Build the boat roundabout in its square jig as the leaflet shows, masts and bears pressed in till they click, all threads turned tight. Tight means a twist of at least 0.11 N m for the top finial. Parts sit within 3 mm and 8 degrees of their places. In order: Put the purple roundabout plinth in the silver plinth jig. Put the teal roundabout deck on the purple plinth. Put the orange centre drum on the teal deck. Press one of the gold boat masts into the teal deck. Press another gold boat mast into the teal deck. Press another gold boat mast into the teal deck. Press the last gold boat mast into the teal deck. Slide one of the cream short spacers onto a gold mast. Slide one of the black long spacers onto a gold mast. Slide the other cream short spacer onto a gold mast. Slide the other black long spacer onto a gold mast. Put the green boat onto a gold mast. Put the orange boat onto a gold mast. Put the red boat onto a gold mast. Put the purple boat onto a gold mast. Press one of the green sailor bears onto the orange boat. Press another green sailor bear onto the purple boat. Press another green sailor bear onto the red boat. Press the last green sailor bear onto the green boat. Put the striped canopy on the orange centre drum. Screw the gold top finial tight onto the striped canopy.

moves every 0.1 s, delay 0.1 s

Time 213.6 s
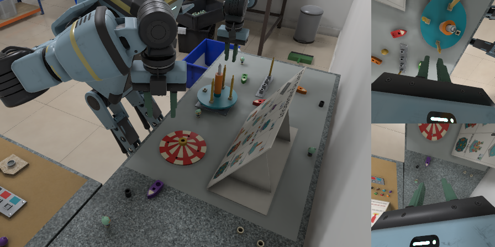C541 R486606380500600500600500500042e414579376 L547643513501600499407501537022e568575584

L542505523500465501500e493505530
L542509523500464500500e492505525
L542509522500464499500
L542509522501464499500
L542509522500464500500
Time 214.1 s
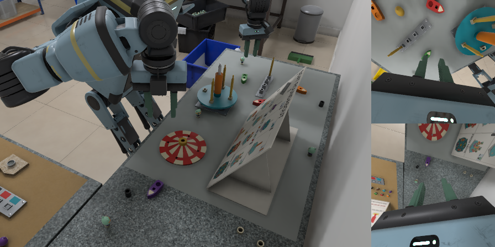C541 R486606380500600500600500500042e414579376 L569646525500600499404500473028e564578600

L542510523500464500500
L541510523500464499500e496503509
L539508521500466499500e498502504
L536506518500470499500
L527507515500479500500
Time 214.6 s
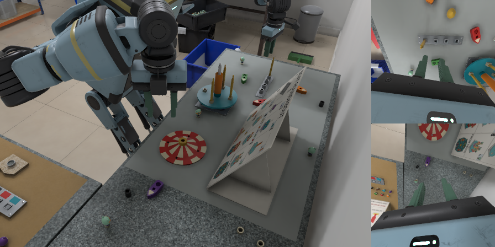C541 R486606380500600500600500500042e414579376 L591650537500600499441500419028e561582607

L519504510500489500500
L509502505500496500500
L503500501500499499500
hold
hold
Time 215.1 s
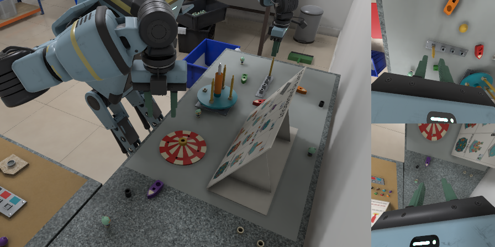C541 R486606380500600500600500500042e414579376 L598652540500600499454500411028e561583607

hold
L500508499
L500517499
L500525500
L500528500
L500524500
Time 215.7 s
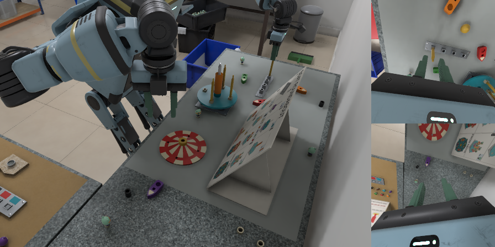C541 R486606380500600500600500500042e414579376 L598658540501600499454500411028e562586606

L500516500
L500508500
hold
hold
L499500500501500500472
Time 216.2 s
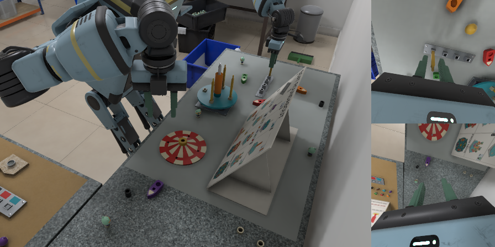C541 R486606380500600500600500500042e414579376 L598666540501600499454500411028e563589605

hold
L500500500
hold
L500499500
L500493500
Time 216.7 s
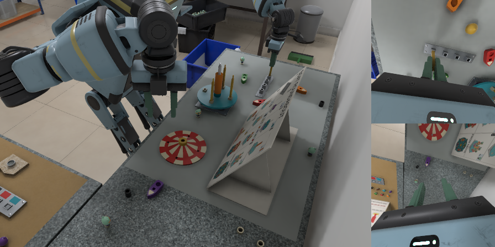C541 R486606380500600500600500500042e414579376 L598666540501600500454501411007e563588605

L500484500e498490502
L500473500
L497466498
L483466492
L469469486
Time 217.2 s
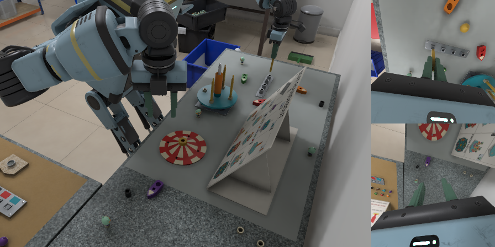C541 R486606380500600500600500500042e414578376 L597653539501600500454500411007e562584606

L460475482
L456481481
L454485480e502489494
Re499498501 L454486480499500501500e502487490
L454486480
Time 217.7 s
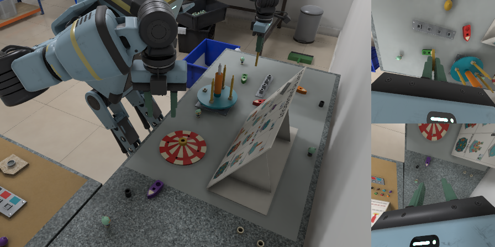C541 R486606380500600500600500500042e414578376 L574642530501600500454501411007e561578606

L453486480500501501500
L454484479
L454486479
L454485479e504479471
Re500503499 L453485480
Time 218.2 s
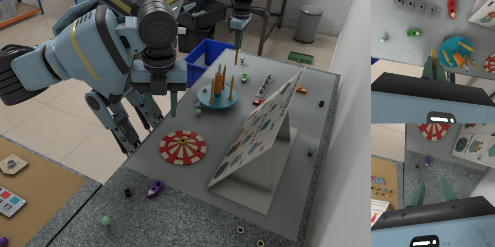C541 R486606380500600500600500500042e414578376 L549634519501600500453501412007e564571595

L453485480
L454488480
L454492480
L456501481e497484456
L467520486e500498460
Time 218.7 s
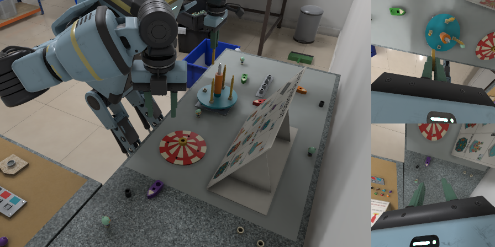C541 R486606380500600500600500500042e414579376 L524628508501600501453501412007e564560575

L480538491500501501500e504512466
L491546497e507522475
L497542499499500501500e506521483
L499532501
L500520501
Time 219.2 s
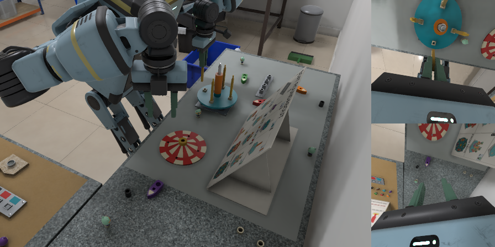C541 R486606380500600500600500500042e414579376 L517648505500600501453500412007e566565558

L500510500
hold
hold
L501500500
hold
L500500500
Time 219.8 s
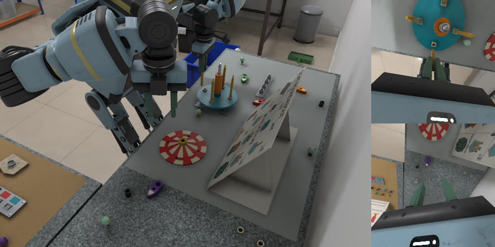C541 R486606380500600500600500500042e414579376 L517651505500600500453500412007e567568557

hold
hold
L505501498
L510503496500501500500
L510506497
L506508498
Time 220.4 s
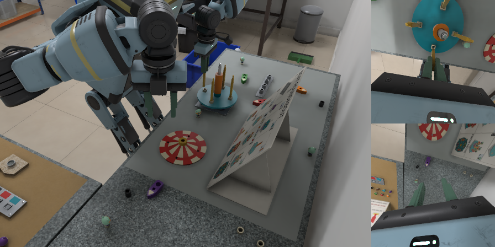C541 R486606380500600500600500500042e414579376 L519652504500600500452500412007e567569557

L502508499
L500508499
L500508500
L500508500
L500509500
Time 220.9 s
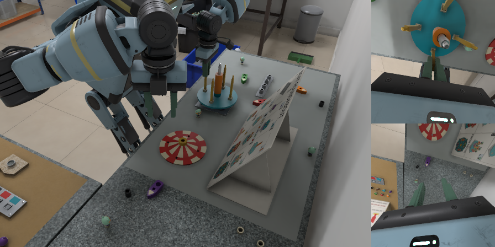C541 R486606380500600500600500500042e414579376 L520657504500600500452500412007e568572557

L500511500
L500512500
L500516500e502507496
L501516500
L502516500
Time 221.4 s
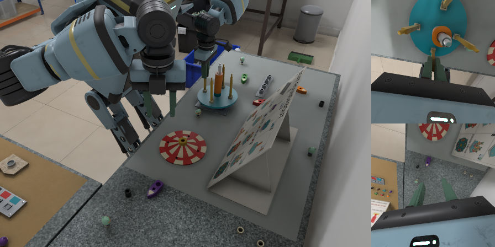C541 R486606381500600500600500500042e414578376 L520658504501600500452500412007e568573555

hold
L503515500
L503509499
L503502499
L503497499
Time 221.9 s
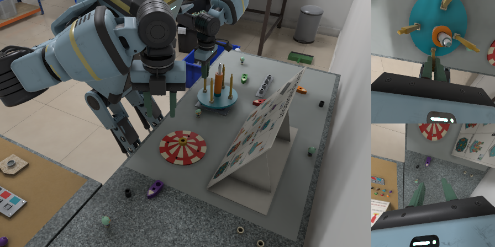C541 R486606380500600500600500500042e414579376 L520658504501600500452500412007e568573555

L502494499
L501494499499499499500
hold
hold
hold
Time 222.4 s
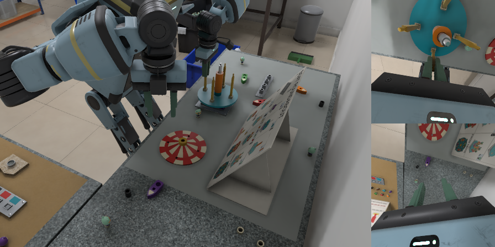C541 R486606380500600500600500500042e414579376 L520656504499600500453500412007e568572557

hold
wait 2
L501502499
R501501499 L501504500
R505506497500502500500
R510513494501505500500 L501501499499500499513
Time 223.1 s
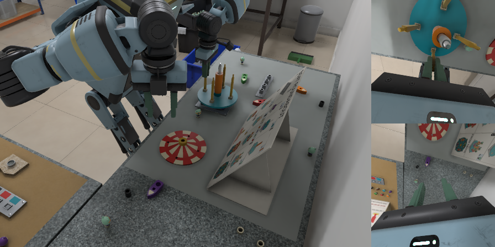C541 R486606380500600500600500499042e414579376 L520657504499600500453500412007e568573556

R518521490504512500500 L501500499
R524529487507520499500 L500499500
R530535484508526498500 L500493500
R533538482508529497500 L500485500
R535539481508530496500 L500475500
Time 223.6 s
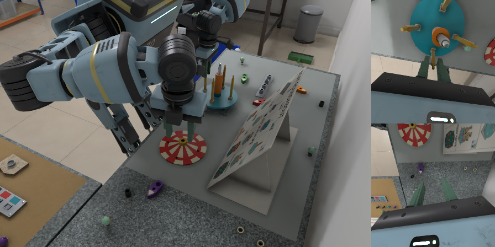C541 R499620373503599510594500467042e420580375 L520655503500600499453500412020e568572557

R535540481508531494500e517507498 L500466500e494478511
R535540480507531493500e516507499 L502457501e491473515
R536539479506531493500 L505452502
R536539479506531492500 L514454505500507499500
R537539479505531491500 L525460508499515498500
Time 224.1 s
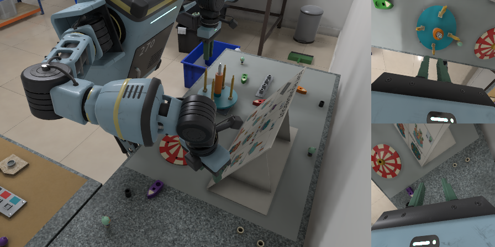C541 R517642363522596518562500422042e430585374 L522634504500600499452499412020e565561564

R536540479504531490500 L537470512498522497500
R535540479503530490500 L544479515497526496500
R531539480501528491500 L547484516497528496500
R526537483500524492500 L547486517497529496500
R517529488500516494500 L547487517496529497500e494517540
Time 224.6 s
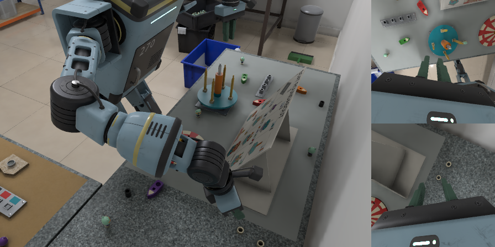C541 R535663352544590506513500401042e440594374 L543620511504600493419499442020e564563587

R509520494500508496500 L547487516495529497500e492515536
R504510498 L546487516495529498500
L546487516495529498500
R501499500500501500500 L546486516495529499500
R500499500 L545487516495528499500
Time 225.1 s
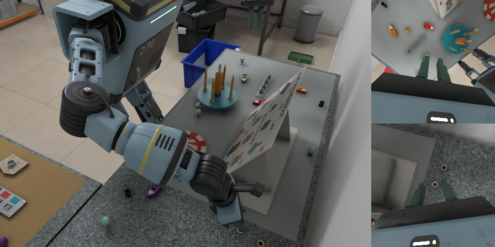C541 R539670349548588501502500400042e444598375 L568613520501598481400499491020e560572605

L541488515496526500500
L536490513496522500500
L527492509498515500500
L517495506499508500500
L508497503
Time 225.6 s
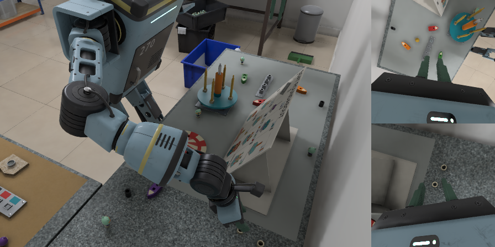C541 R539670349548588501501500400042e444598375 L587607527492597476404500529020e560576608

hold
hold
hold
R501508500
R502516500
R501523500500500499500
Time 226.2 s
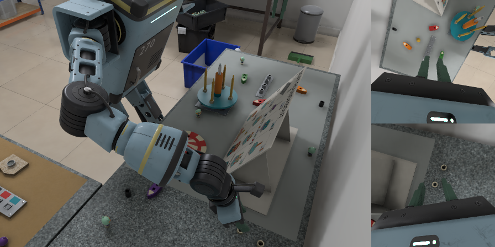C541 R539671349548588501502500400042e444598375 L588606527492597475405500530020e560576607

R501526500e507510502
R500523500
R500515500
R500507500
hold
